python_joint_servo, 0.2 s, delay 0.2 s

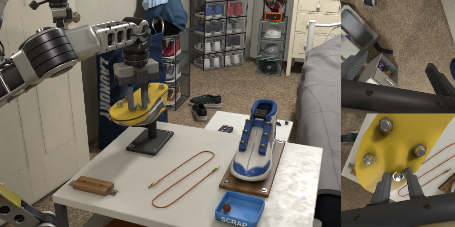R joints 128 30 -118 87 122 -86 127, 472 -153 188, 0 0 -100, 98 18 0, 28. L joints 14 121 11 112 129 -100 25, 294 370 259, 0 0 -100, 0 100 0, 110. Torso joints 295. Base. Camera 283 -1210 633, 24 88 -40, 97 -26 -1
right.servo_j([2.234, 0.523, -2.055, 1.519, 2.137, -1.504, 2.221])
right.gripper.move(0.028)
left.servo_j([0.240, 2.118, 0.191, 1.962, 2.245, -1.739, 0.437])
left.gripper.move(0.110)
torso.move(0.295)
base.move(0.000, 0.000, 0.000)

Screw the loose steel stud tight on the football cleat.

right.servo_j([2.230, 0.524, -2.049, 1.518, 2.134, -1.507, 2.197])
right.gripper.move(0.033)
